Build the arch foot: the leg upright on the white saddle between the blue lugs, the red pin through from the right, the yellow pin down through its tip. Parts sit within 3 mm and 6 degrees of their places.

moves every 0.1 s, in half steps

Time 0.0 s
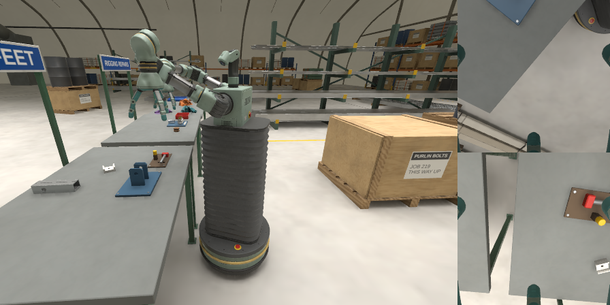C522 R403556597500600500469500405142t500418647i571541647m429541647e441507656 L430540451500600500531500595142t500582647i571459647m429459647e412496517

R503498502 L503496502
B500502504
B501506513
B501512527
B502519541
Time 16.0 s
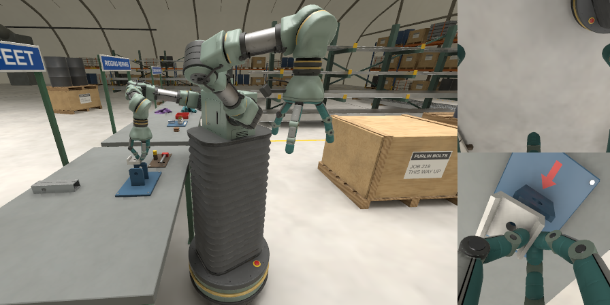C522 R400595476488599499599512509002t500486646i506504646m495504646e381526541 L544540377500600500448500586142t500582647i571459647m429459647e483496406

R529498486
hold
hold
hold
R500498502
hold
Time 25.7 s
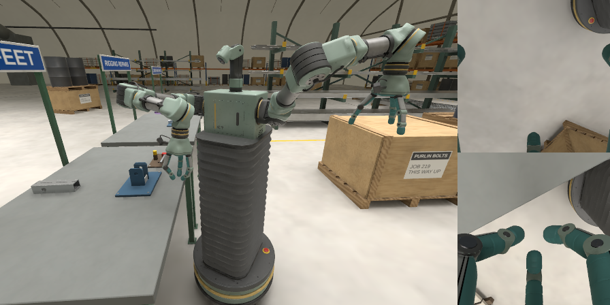C522 R457592424490599493580512559024t500480646i517510646m483510646e403525465 L627540421499600500410499543142t500582647i571459647m429459647e560496412

B506497568
B505498560
B505499548
B504499534
B502499518
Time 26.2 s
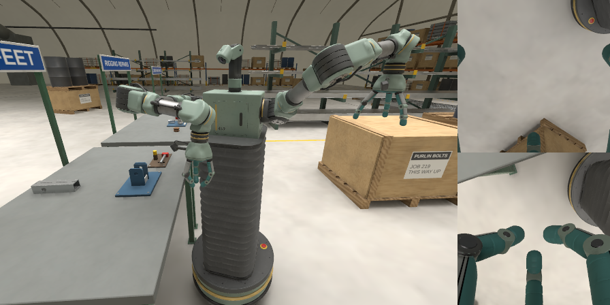C522 R475593412492599491567512573024t500480646i517510646m483510646e414525443 L643540443500600500403500524142t500582647i571459647m429459647e578496421

hold
hold
hold
hold
hold
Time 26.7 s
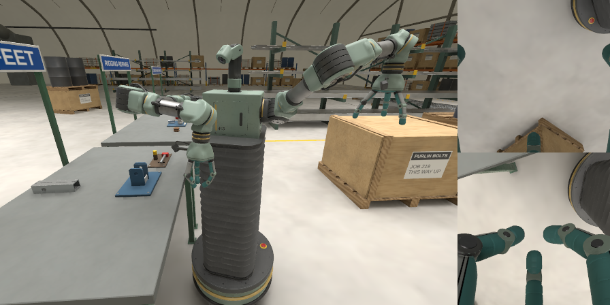C522 R475592412492599491566512574024t500480646i517510646m483510646e415525442 L642540445500600500403500524142t500582647i571459647m429459647e579496422

R472500510500498500500t500494500i505503500m494503500
R440504522501496499500t500485500i512507500m487507500
R402506536501494499500t500478500i519511500m481510500
R377508543501494499500t500478500i520511500m480511500
R361510548501492499500i514508500
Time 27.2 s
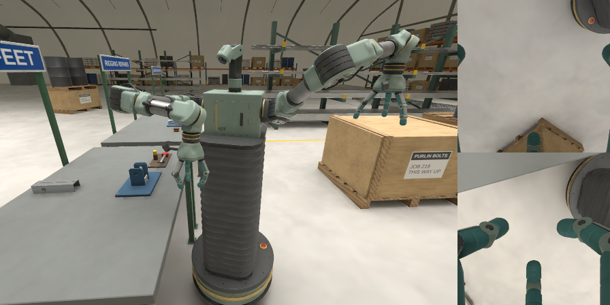C522 R464594416493599492564511576064t500459646i534520646m466520647e404526448 L643540444500600500403500524142t500582647i571459647m429459647e579496422

R356510551503492497500
R354510553503492497500
R354510553504492498500 L500498503
R352512553504492498500
R352512553504490498500
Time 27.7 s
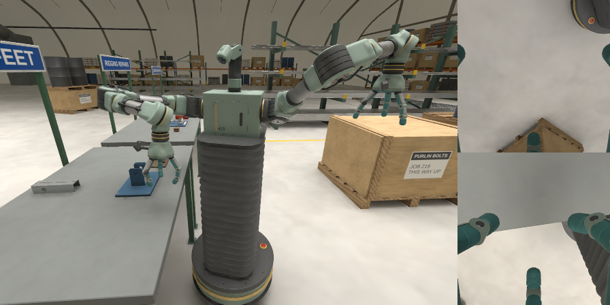C522 R436596425495600493561509579079t500452646i541524646m459524646e382528469 L643540445500600500403500523142t500582647i571459647m429459647e579496422

R352512553501490499500
R352512553501490499500
R353512551503492500500
R353512551503492500500
R353512551504492498500e464518613
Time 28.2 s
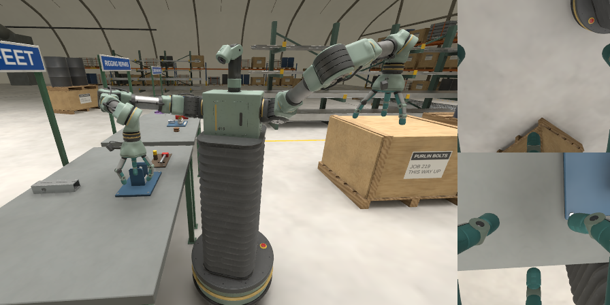C522 R408599434497600494556507583080t500452646i541524646m458524646e368532494 L642540445500600500403500523142t500582647i571459647m429459647e579496422

R353510551503490500500e470518612
R353510551503490500500e479516599
R353510551503490500500
R354512553503492500500
R354512553504492498500
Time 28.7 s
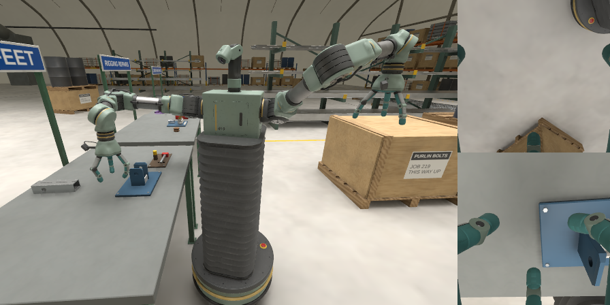C522 R380601444498600496551504586080t500452646i541524646m458524646e364536514 L642540445500600500403500523142t500582647i571459647m429459647e579496422

R354512553503492500500
R353512551503490500500
R353512551503490500500
R356510551503490500500
R359510551503492500500
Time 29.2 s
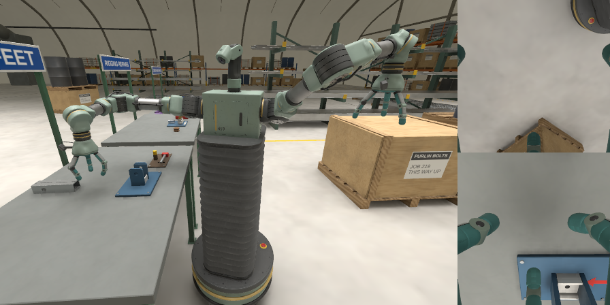C522 R351604453500600498546502589080t500452646i541524646m458524646e363540524 L642540445500600500403500523142t500582647i571459647m429459647e579496422

R367508548503492500500
R385506542503492500500
R407504535
R440502522
hold
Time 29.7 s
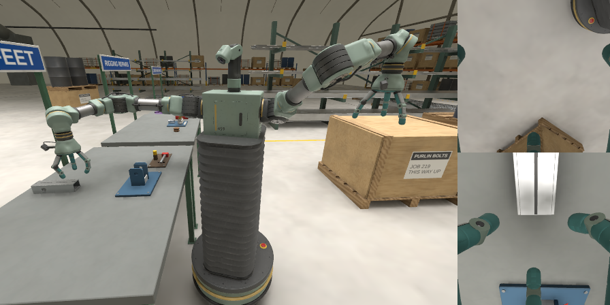C522 R330606461501600500542500591080t500452646i541524646m458524646e363541523 L642540445500600500403500524142t500582647i571459647m429459647e579496422

hold
hold
R500496503
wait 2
R503518503
R504538501
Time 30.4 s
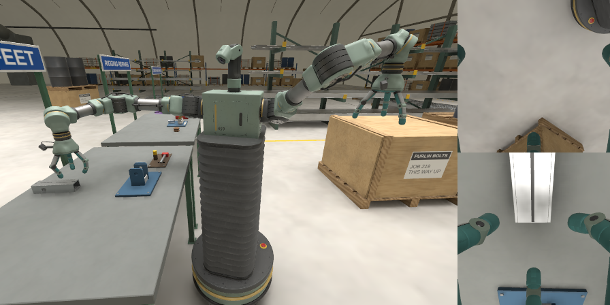C522 R328606461500600500541500591080t500452646i541524646m458524646e363541522 L642540445500600500403500523142t500582647i571459647m429459647e579496422

R504556501
R503558500e502506483
R501554501
R501546501
R503538503
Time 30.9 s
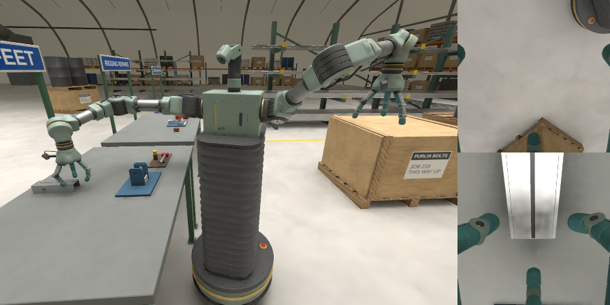C522 R328617461500600500541500591080t500452646i541524646m458524646e363542521 L642540445500600500403500524142t500582647i571459647m429459647e579496422

R504532501t500504500i496498500m504498500
R503524503t500512500i490494500m510494500
Rt500512500i490494500m510494500
Rt500511500i490494500m510494500
Rt500505499i493496499m507496499
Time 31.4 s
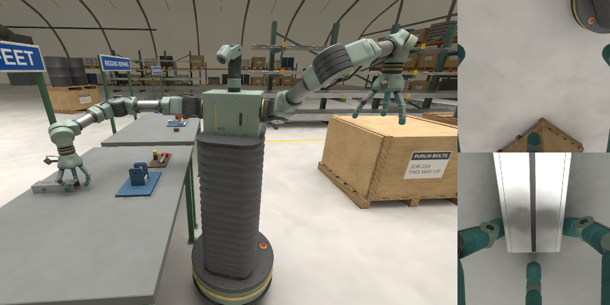C522 R328622461500600500541500591057t500464646i532518646m468518646e363543520 L642540445500600500403500523142t500582647i571459647m429459647e579496422

R503498500500498500500t500511497i484491495m515491495
Rt500520493i475484488m523487489
Rt500521492i474483487m522487489
R503496503t500523492i474480487m515491493
Rt500519494i482478491m503499501
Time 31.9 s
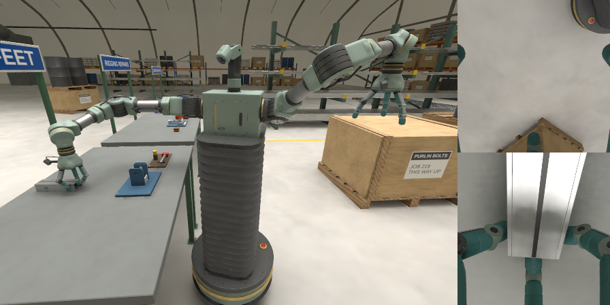C522 R328623461500600500540500592033t500468645i524522645m492504637e363543519 L642540445500600500403500523142t500582647i571459647m429459647e579496422

Rt500515496i489479494m495504504
Rt500510498i495480496m491506505
Rt500508499i498483498m489506505
Rt500506499i500486499m490506505
Rt500505499i500490499m491505503
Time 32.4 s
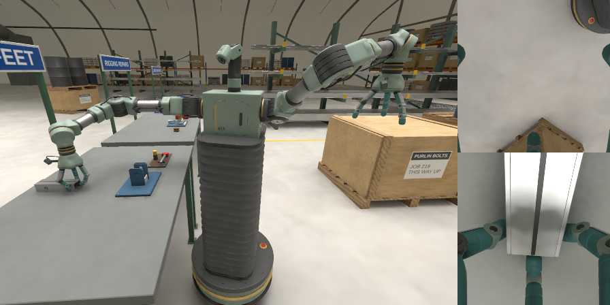C522 R328622461500600500541500591042t500466647i526521646m483510643e363543520 L642540445500600500403500523142t500582647i571459647m429459647e579496422

R500494500t500504499i501492499m493504502
R497474500499500504500t500503499i500494499m494503501
R489450501499500510500t500504499i499493499m497501501
R480424501499500513500t500508498i495490498m502498499
R472410502500500516500t500512497i490487496m508496497
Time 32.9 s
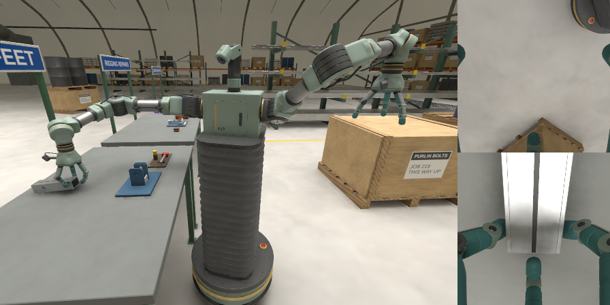C522 R326617461497600500541502591050t500465647i529519647m475514646e363542521 L642540445500600500403500524142t500582647i571459647m429459647e579496422

R460406502500500516500t500513496i488486495m509495496
R451408502500500518500t500511497i489487495m506497498
R439414499500500518500t500509497i492488496m501500500
R431422500500500518500t500508498i494489497m497502502
R422432500500500518500t500506498i496490498m495503502
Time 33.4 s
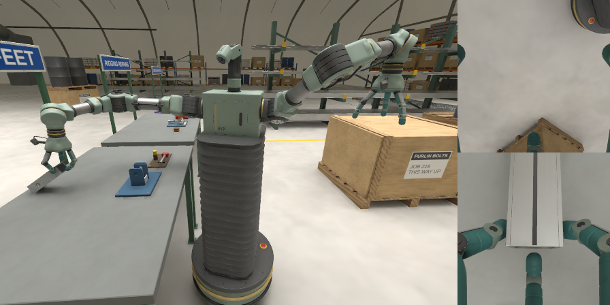C522 R316601461486599499540506591044t500466647i529519647m482511643e363539521 L642540445500600500403500523142t500582647i571459647m429459647e579496422

R418442499500500518500t500506499i497491499m495503502
R412452500500500518500i497492498m496502501
R409462500500500518500t500507498i494491497m499500500
R416472501501500517500i493490497m501499500
R428480500500500516500
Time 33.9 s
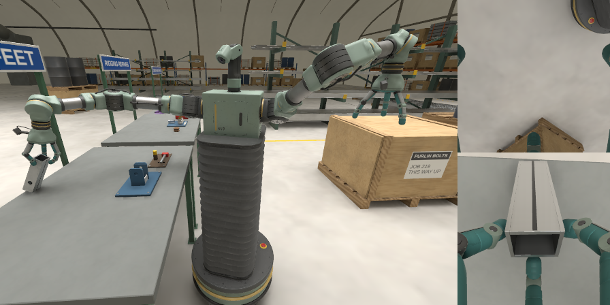C522 R301593460476597499540511591049t500465647i530519647m477513645e364535511 L642540445500600500403500523142t500582647i571459647m429459647e579496422

R453486501t500509498i491489497m503498499
Rt500511497i488487495m505497498
Rt500519494i478482490m514492493
R497494503t500525490i471478484m519489489
Rt500526490i473476484
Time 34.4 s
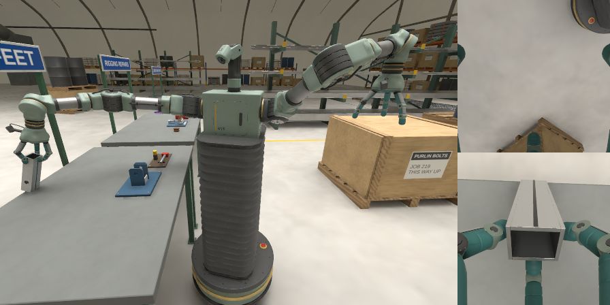C522 R292591460471596499539513591039t500467646i527520646m487508641e365535505 L642540445500600500403500524142t500582647i571459647m429459647e579496422

Rt500527489i473474484m513493493
R504494501i474473484
R504492501
R506472502
R510452504500502497500i474472484
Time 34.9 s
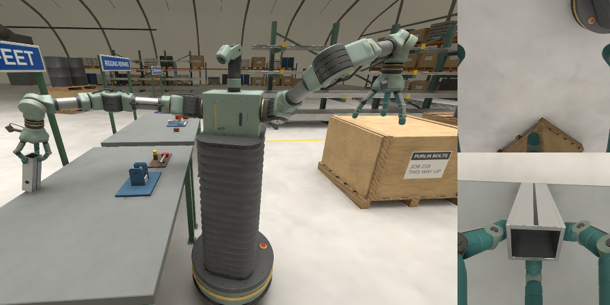C522 R292591460471596499539513591038t500467646i527520646m487507641e365535505 L642540445500600500403500523142t500582647i571459647m429459647e579496422

R533436505500502494500
R561432509499502492500i475471483m511494494
R593440513501500490500
R616452517501500490500e493486593
R631462518502502489500
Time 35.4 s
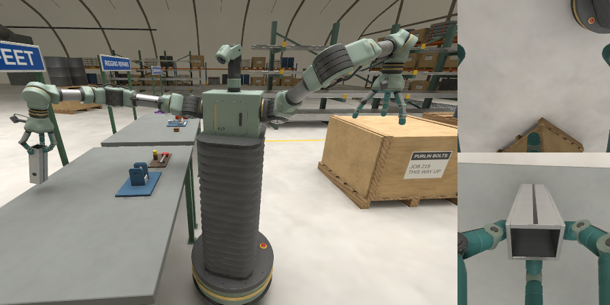C522 R303580462476597499540511591038t500467646i528519646m488507640e364531515 L642540445500600500403500523142t500582647i571459647m429459647e579496422

R639468519501502487500i474471483m510495495
R641470518501502487500
R641468518501502487500
R641468518501502487500i475470482
R640468520501502487500
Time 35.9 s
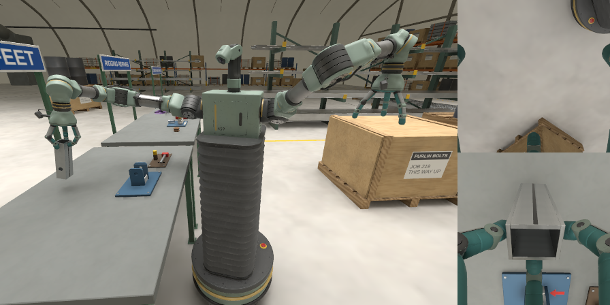C522 R329575465483599500542507591038t500467646i528519646m488508641e364534529 L642540445500600500403500523142t500582647i571459647m429459647e579496422

R640468520501502487500
R640468520501500487500i475470482m509496495
R639468519502500489500
R639468519502500489500
R640468520501502487500
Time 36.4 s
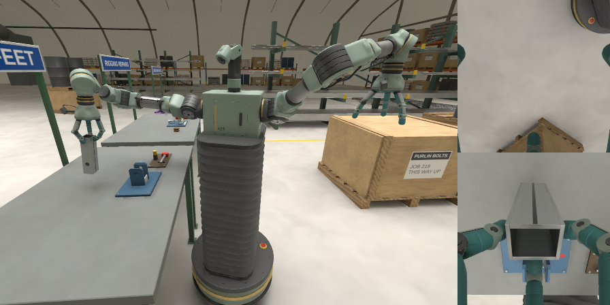C522 R355570468491600500543504590038t500467646i529518646m488508641e364537533 L642540445500600500403500523142t500582647i571459647m429459647e579496422

R640468520501502487500i475469482m508496496
R640468520501502487500
R639470521501500487500
R637470520501500487500
R633470519501502487500e502466480
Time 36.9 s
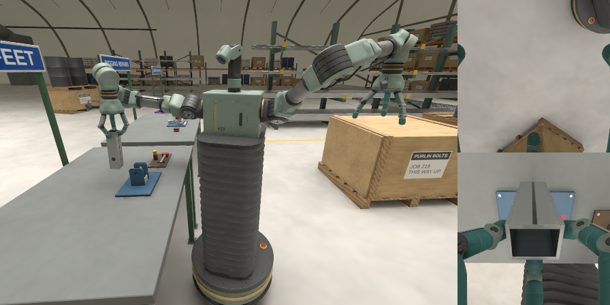C522 R382565471498600500544501590038t500467646i529518647m488508641e364535533 L642540445500600500403500523142t500582647i571459647m429459647e579496422

R619474517502502489500i475469482m508497497e502462480
R597476514501502490500
R566484510
hold
hold
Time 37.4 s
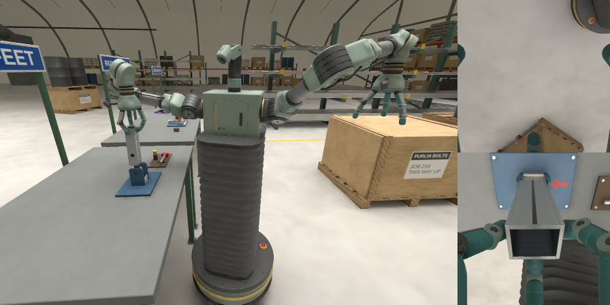C522 R399562473503600500545498589039t500467646i529518647m488508641e364529529 L642540445500600500403500524142t500582647i571459647m429459647e579496421

hold
R503496503
hold
Rm506496496
R507498501503498500500
R508498499
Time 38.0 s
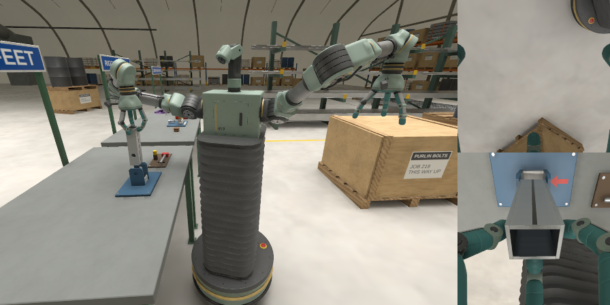C522 R399562473504600500544498590039t500467646i529518647m488508641e364529529 L642540445500600500403500523142t500582647i571459647m429459647e579496422

R508498499504498501500
R507500501
R504514501
R503530503500500500500
R502544504
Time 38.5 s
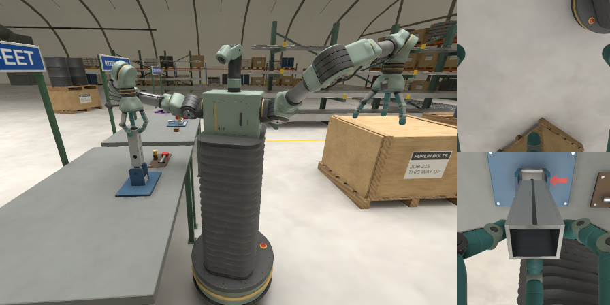C522 R401564473504600502544496590039t500467646i529518647m488508641e364529528 L642540445500600500403500523142t500582647i571459647m429459647e579496422

R500552503
R500556503m505497497
R501558501
R503552503
R503546503
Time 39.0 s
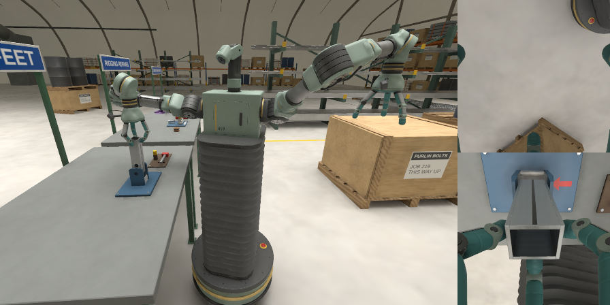C522 R400575473504600502544496590039t500467646i529518647m488508641e364534530 L642540445500600500403500523142t500582647i571459647m429459647e579496422

R503538503
R500532503
R496528502500500497500
R490522502501500493500
R490514502
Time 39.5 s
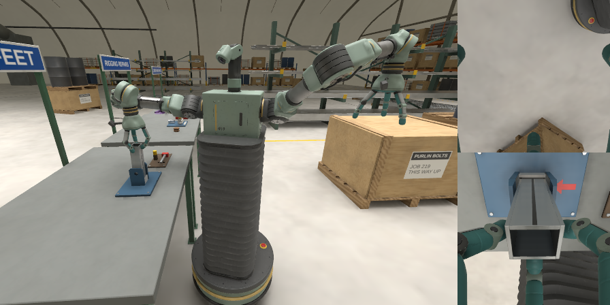C522 R400582473505600502544496590039t500467646i529518647m488508641e364538532 L642540445500600500403500523142t500582647i571459647m429459647e579496422

R493506502500500494500
hold
Ri474470481m504497498
hold
hold
Rt500514496i484485493m502498499
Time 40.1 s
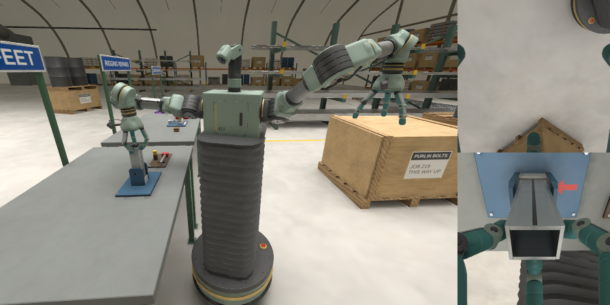C522 R399583473508600502543495590039t500467646i529518647m488508641e364539533 L642540445500600500403500523142t500582647i571459647m429459647e579496421

Rt500499500i500500501m501500500
Rt500498500i501500500m499501500
Rt500497500i502500500m498501500
R500498503t500497500i503501500m496502500
R500494503t500493500i507502500m487507502
R501478501t500488500i511505499m479512504
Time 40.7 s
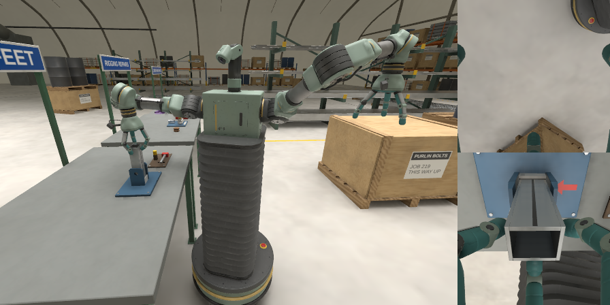C522 R399584473508600502543494590046t500462647i532520647m485510642e364539533 L642540445500600500403500523142t500582647i571459647m429459647e579496421

R501458501t500492500i507503499m480511504
R501440501t500497500i503501500m486508503
R501428501t500501500m492504501
R501430501
R503440503
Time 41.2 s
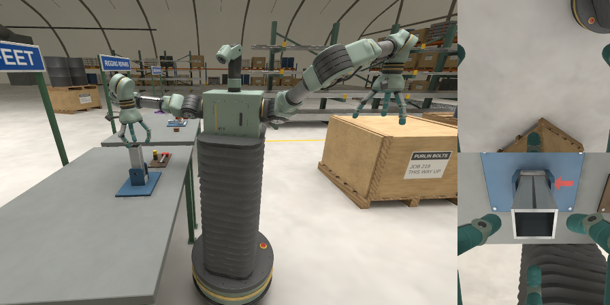C522 R399575473508600502543495590074t500454647i540523647m463522646e364536531 L642540445500600500403500524142t500582647i571459647m429459647e579496421

R502460504
R502478504m499500500
hold
hold
hold
hold
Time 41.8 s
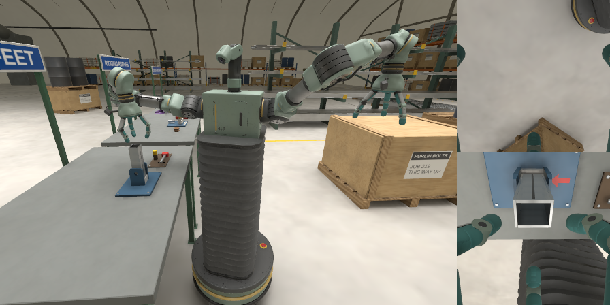C522 R399569473508600502543495590075t500454647i540523647m461522646e364534530 L642540445500600500403500523142t500582647i571459647m429459647e579496421

hold
R501496501
R503496503
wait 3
R501498501
B500501495
B500503485
B501506474
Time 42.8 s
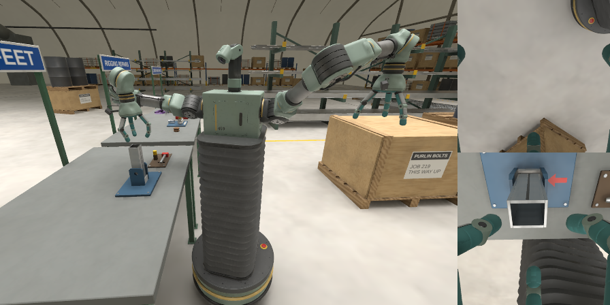C522 R399569475508600502545495589075t500454647i540523647m461522646e364533532 L641540442500600500403500525142t500582647i571459647m429459647e578496420

B501508464
B501510454
B502511445
B503513437
B503514430
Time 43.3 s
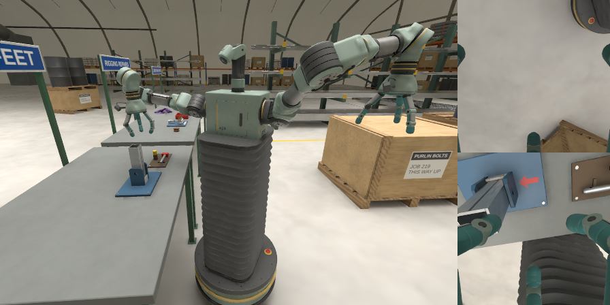C522 R398569492508600501560495580075t500454647i540523647m461522646e374533555 L631540419500600500409500541142t500582647i571459647m429459647e564496408

B502516424
B502517420
B503517418
B504517417
B503517417
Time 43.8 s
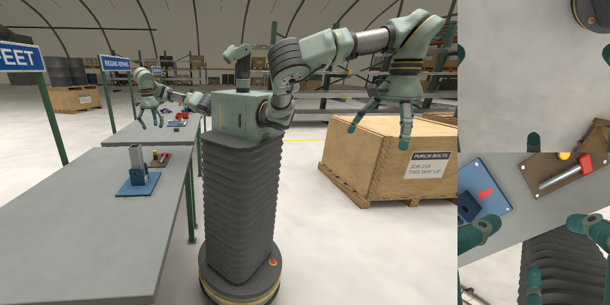C522 R403569524508600498582495557075t500454647i540523647m461522646e397534588 L602540381500600500427500568142t500582647i571459647m429459647e538496393

B503517418
B503516422
B503515427
B502514433
B502513440
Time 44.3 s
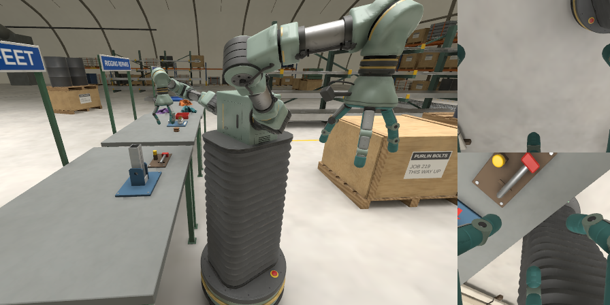C522 R415569548507600496594495534075t500454647i540523647m461522646e428534612 L569540358500600500447500585142t500582647i571459647m429459647e510496386

B501511448
B501509457
B501506467
B501504478
B500502490
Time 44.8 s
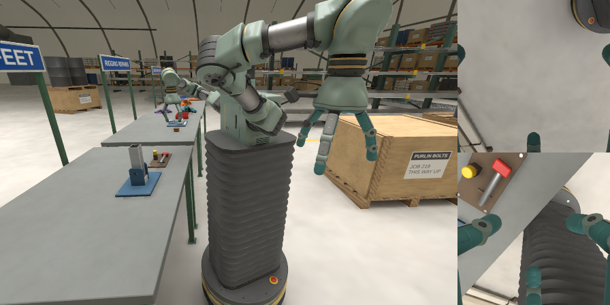C522 R423569558507600495598495522075t500454647i540523647m461522646e446534621 L552540350500600500458500591142t500582647i571459647m429459647e495496385

hold
hold
hold
hold
hold
R494512499500520498500t500506500i495497500m505497500
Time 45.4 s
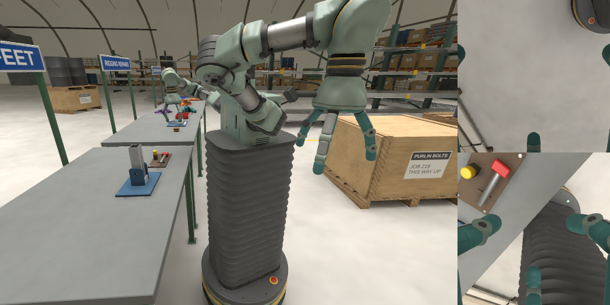C522 R423569558507600495597495522075t500454647i540523647m461522646e446533621 L552540350500600500458500591142t500582647i571459647m429459647e494496385

R487528496499540496500t500512500i489494500m510494500
R477546494499562492500t500512500i489494500m510494500
R472556493496574491500t500511500i490494500m510494500
R468562494494582491500t500506498i492495497m507496498
R468564494494586491500t500503500i497498500m502499500
